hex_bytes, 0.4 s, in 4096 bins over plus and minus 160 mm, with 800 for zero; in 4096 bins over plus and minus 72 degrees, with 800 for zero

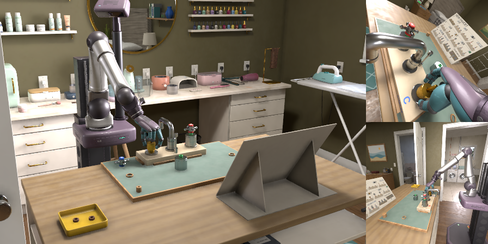R -136 584 1637, -1 100 0, 93 1 -37, 47, tips 15 16 125, 24 78 126, 7 78 126, -10 40 66, -22 39 60. Base. Camera 674, 0 28 96, 100 -1 0

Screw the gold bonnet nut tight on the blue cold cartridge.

7FF7FC7F88067F92D3814800800800800800800800800800800800800800800800800800800
